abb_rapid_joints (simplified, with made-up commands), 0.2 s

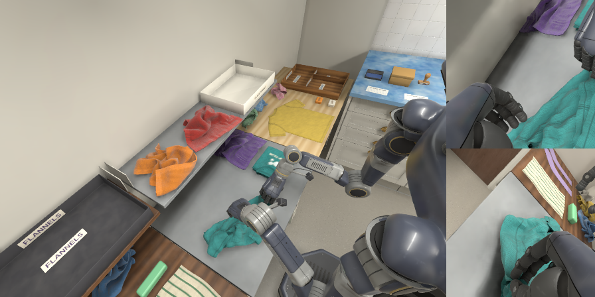R joints 5 12 -20 98 36 -87 -71, 417 -31 93, 18 -1 -98, 4 100 0, 0, tips 16 43 122, 21 58 125, 4 58 125, -13 53 122, -27 55 109. L joints 40 21 -44 115 27 -92 -13, 451 152 188, 0 0 -100, -87 50 0, 35, tips 15 -22 124, 21 -72 125, 4 -72 125, -13 -72 122, -28 -74 109. Torso joints 660. Base. Camera 250 497 978, 43 -56 -71, -84 -54 -8
T_ROB_R: MoveAbsJ [4.8,11.9,-19.7,98.2,35.9,-87.5,-70.7], v10, fine, tool0;
T_ROB_R: g_MoveTo 0.0;
T_ROB_R: Set_thumb [16.2,43.4,121.8];
T_ROB_R: Set_index [21.3,57.9,125.0];
T_ROB_R: Set_middle [4.4,57.8,124.8];
T_ROB_R: Set_ring [-12.6,52.7,121.9];
T_ROB_R: Set_little [-27.4,55.1,109.0];
T_ROB_L: MoveAbsJ [39.6,20.5,-43.9,114.7,27.3,-92.2,-12.8], v10, fine, tool0;
T_ROB_L: g_MoveTo 35.1;
T_ROB_L: Set_thumb [14.7,-21.7,124.0];
T_ROB_L: Set_index [20.9,-72.0,125.1];
T_ROB_L: Set_middle [3.9,-71.6,125.4];
T_ROB_L: Set_ring [-12.8,-72.4,121.5];
T_ROB_L: Set_little [-27.6,-74.4,109.1];
Set_torso [660.1];
Set_base [0.0,0.0,0.0];

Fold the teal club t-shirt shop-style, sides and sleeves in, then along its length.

T_ROB_R: MoveAbsJ [5.4,6.6,-19.9,103.8,32.9,-85.3,-72.8], v150, fine, tool0;
T_ROB_R: Set_thumb [16.9,52.0,118.6];
T_ROB_R: Set_index [20.7,49.9,122.0];
T_ROB_R: Set_middle [3.9,54.2,123.4];
T_ROB_R: Set_ring [-12.6,53.4,121.9];
T_ROB_R: Set_little [-27.3,55.1,109.0];
T_ROB_L: g_MoveTo 35.3;
T_ROB_L: Set_thumb [14.8,-21.5,124.0];
T_ROB_L: Set_index [20.9,-72.1,125.1];
T_ROB_L: Set_middle [3.9,-71.6,125.3];
T_ROB_L: Set_little [-27.5,-74.6,109.1];
Set_base [0.0,-0.1,0.0];
